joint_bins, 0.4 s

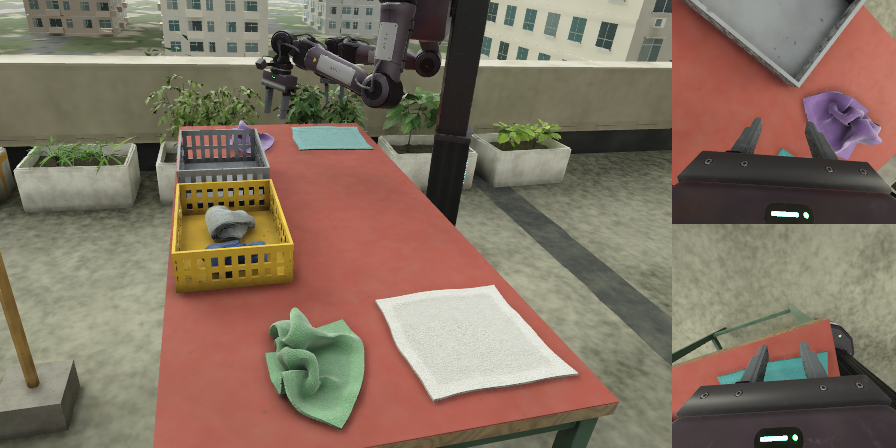R joints -12 7 -2 109 26 -98 50, 380 -279 892, -1 -5 -100, -95 -30 3, 45. L joints -2 15 -20 113 24 -103 62, 432 203 958, 11 11 -99, 89 -46 5, 62. Torso joints 875. Base. Camera -169 1646 1391, 23 -86 -47, -96 -28 5

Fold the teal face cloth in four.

132 122 121 123 125 126 126 104 122 137 84 134 153 132 203 125 128 128 128 128
